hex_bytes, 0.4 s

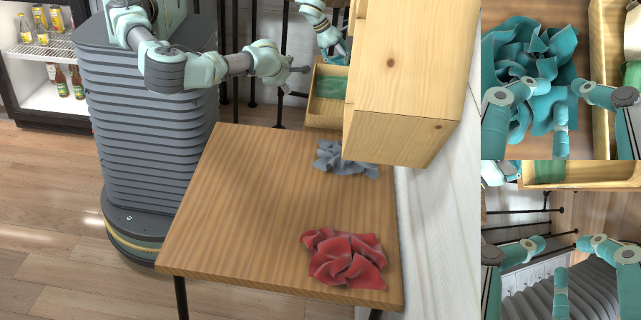R 127 687 1280, 28 63 72, -54 73 -43, 40, tips 0 -28 147, 24 14 147, -24 14 147. L 387 802 1625, 56 82 -12, 22 -29 -93, 27, tips 0 22 147, 19 -11 147, -19 -11 146. Base. Camera 846, 0 62 79, 100 0 0

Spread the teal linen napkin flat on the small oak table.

800800800800800800B698008008008008008008008008007D17D8854800800800CD9800800800800800800800800800800800800
